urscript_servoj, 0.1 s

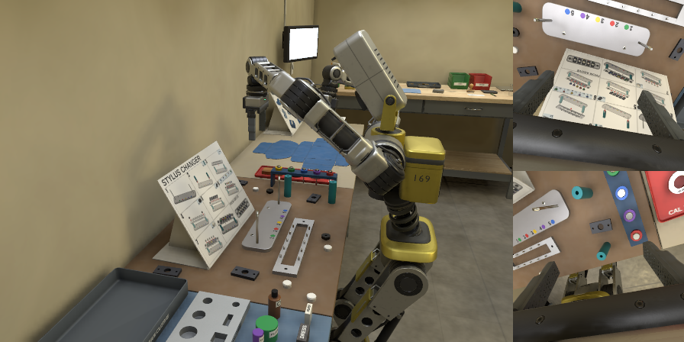R joints 24 107 9 124 129 -93 50, 284 -308 289, 12 23 -97, -19 -95 -25, 110. L joints 132 12 -108 70 -49 98 -125, 449 44 345, 0 0 -100, 0 100 0, 110. Torso joints 403. Base. Camera 87 1332 707, 26 -90 -35, -96 -27 0
servoj([0.4121, 1.8703, 0.1588, 2.1688, 2.2589, -1.6289, 0.8748]) # right
rq_move(0) # right
servoj([2.3110, 0.2113, -1.8790, 1.2257, -0.8534, 1.7090, -2.1897]) # left
rq_move(0) # left
set_torso([0.403])
set_base([0.000, 0.000, 0.0000])

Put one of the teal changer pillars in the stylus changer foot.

servoj([0.5893, 1.7537, -0.0407, 2.1548, 2.2068, -1.6585, 0.8405]) # right
servoj([2.3103, 0.2114, -1.8797, 1.2270, -0.8540, 1.7082, -2.1891]) # left
set_base([0.000, 0.000, 0.0001])
